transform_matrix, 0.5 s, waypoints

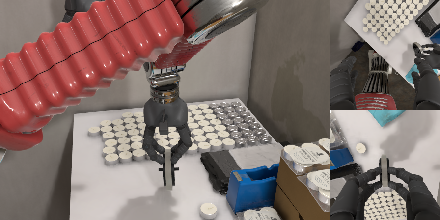R 463 -290 844, 7 1 -100, -54 84 -3, 11, tips 19 -14 145, 18 14 145, -18 14 145, -18 -15 145. L 465 -77 1047, 0 0 -100, 0 -100 0, 126, tips 18 74 147, 18 -74 147, -18 -74 147, -18 74 147. Camera -117 -675 1323, 73 49 -47, 56 -83 -1
right matrix: -0.840 -0.538 0.071 0.463 -0.539 0.842 0.008 -0.290 -0.064 -0.032 -0.997 0.844; gripper: 0.011; thumb: 0.019 -0.014 0.145; index: 0.018 0.014 0.145; middle: -0.018 0.014 0.145; ring: -0.018 -0.015 0.145
left matrix: 1.000 0.001 -0.002 0.465 0.001 -1.000 0.000 -0.077 -0.002 0.000 -1.000 1.047; gripper: 0.126; thumb: 0.018 0.074 0.147; index: 0.018 -0.074 0.147; middle: -0.018 -0.074 0.147; ring: -0.018 0.074 0.147

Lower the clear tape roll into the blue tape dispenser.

right matrix: -0.518 -0.851 0.083 0.479 -0.843 0.492 -0.216 -0.315 0.143 -0.183 -0.973 0.894; gripper: 0.000; thumb: 0.018 -0.010 0.144; index: 0.018 0.006 0.142; middle: -0.018 0.006 0.142; ring: -0.018 -0.006 0.142
left matrix: 1.000 0.000 -0.001 0.465 0.000 -1.000 0.000 -0.077 -0.001 0.000 -1.000 1.047
